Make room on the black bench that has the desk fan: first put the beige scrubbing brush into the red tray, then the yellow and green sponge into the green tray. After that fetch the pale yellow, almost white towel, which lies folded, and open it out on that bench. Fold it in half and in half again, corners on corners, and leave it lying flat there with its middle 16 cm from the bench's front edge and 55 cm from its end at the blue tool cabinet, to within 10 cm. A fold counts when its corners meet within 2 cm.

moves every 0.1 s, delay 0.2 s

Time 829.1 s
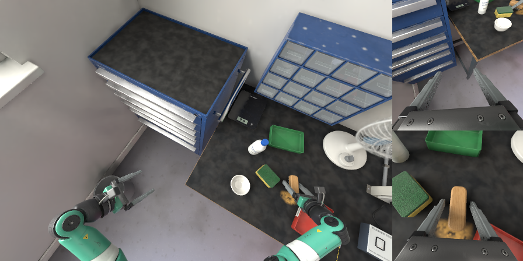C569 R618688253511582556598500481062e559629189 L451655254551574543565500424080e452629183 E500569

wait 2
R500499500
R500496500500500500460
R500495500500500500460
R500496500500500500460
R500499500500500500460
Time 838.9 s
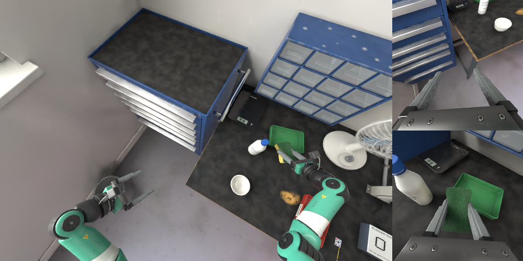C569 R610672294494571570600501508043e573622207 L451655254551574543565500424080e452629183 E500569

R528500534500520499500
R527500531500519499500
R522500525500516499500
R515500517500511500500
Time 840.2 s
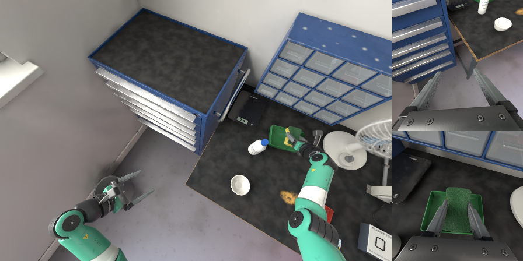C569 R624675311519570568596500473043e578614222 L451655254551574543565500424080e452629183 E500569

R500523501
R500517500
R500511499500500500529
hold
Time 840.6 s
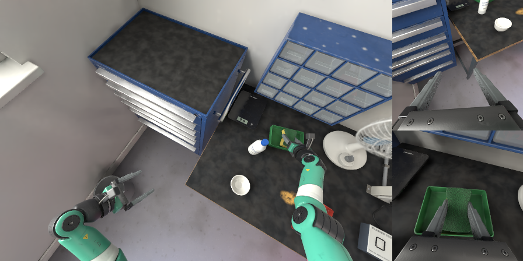C569 R624684311521569569596500471043e581609227 L451655254551574543565500424080e452629183 E500569

hold
hold
hold
hold
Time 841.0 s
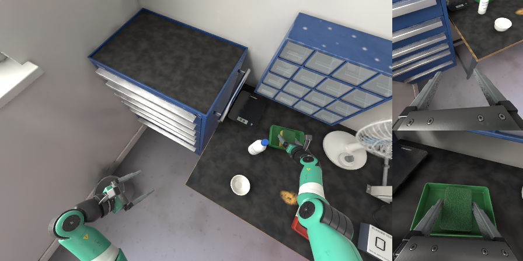C569 R624686311521569569596500471072e582607228 L451655254551574543565500424080e452629183 E500569

R500492501
R499483501
R497471498499499500500
R494464494499497500460
R487467488498493499460
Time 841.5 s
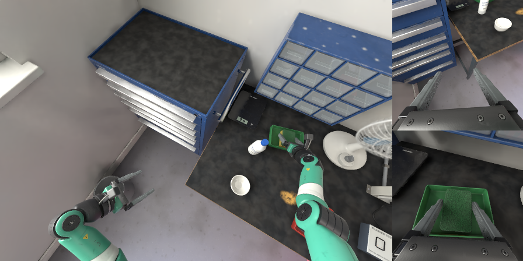C569 R624682312520569569596500472072e579612223 L451655254551574543565500424080e452629183 E500569

R478476482498488499460
R468488476497483499464
R463496472497480499500
R461500470496478499500
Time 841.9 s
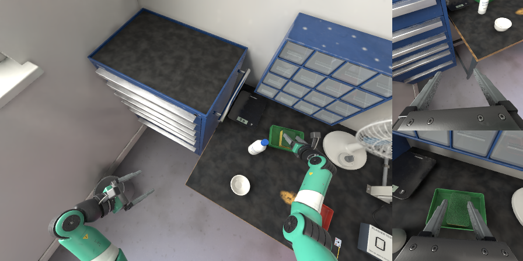C569 R618671307514571569598499481035e573619215 L451655254551574543565500424080e452629183 E500569

R461501470496478499500
R460501470496477499500
R460501470496477499500
R460501469496477499500
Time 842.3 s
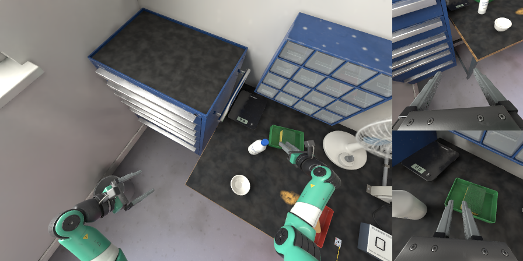C569 R605671296498574567600497506020e568624206 L451655254551574543565500424080e452629183 E500569

R461501469496478499500
R460501468496478499500
R460501468496478499500
R460501468495477499500
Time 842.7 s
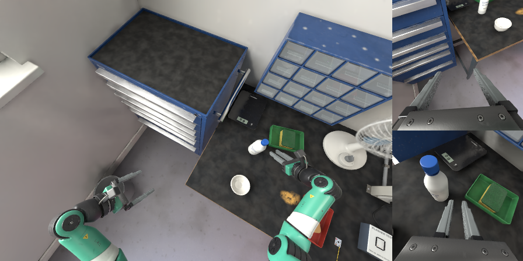C569 R591671285483578560594496533020e563626200 L451655254551574543565500424080e452629183 E500569

R461501468495477499500
R461501468496477499500
R461501468496478499500
R462500469496478500500
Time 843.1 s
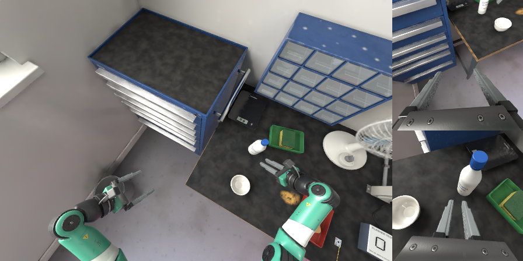C569 R577672273470582549582497557020e559628195 L451655254551574543565500424080e452629183 E500569

R466500471496480500500
R473500476497484500500
R481501483498488500500
R489501491
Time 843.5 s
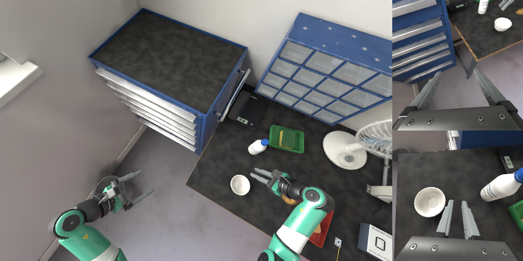C569 R564672262460584536565499576020e555629191 L451655254551574543565500424080e452629183 E500569

R496500497499497500500
hold
hold
hold
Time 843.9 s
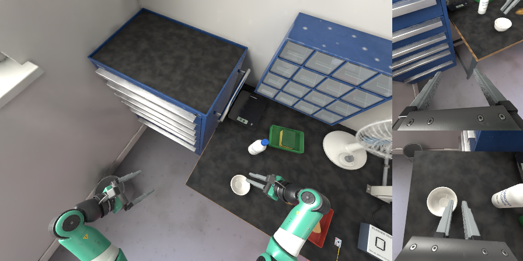C569 R560672259457585531559500581020e555629191 L451655254551574543565500424080e452629183 E500569

R500500500
B496496500
B488489500
B479482500
B471475501
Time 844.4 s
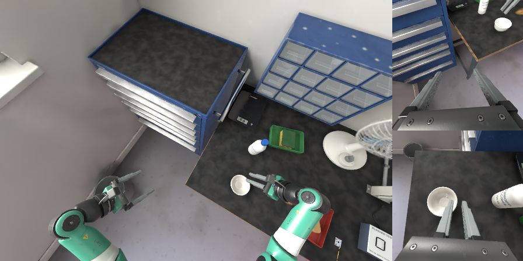C569 R561672258457585531559500581020e557629189 L451655254551574543565500424080e454629181 E500569

B465468501
B459462501
B454458500
B451456501
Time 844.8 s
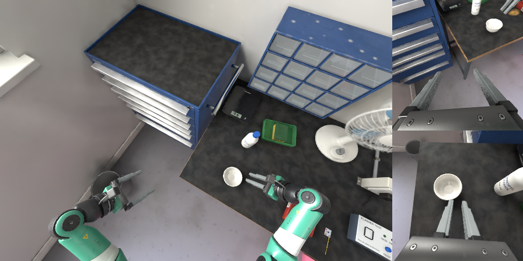C568 R563671261457585531558500581020e561628191 L453654256551574544565500424080e458628182 E500569

B450455501
B450455501
B451456501
B454458501
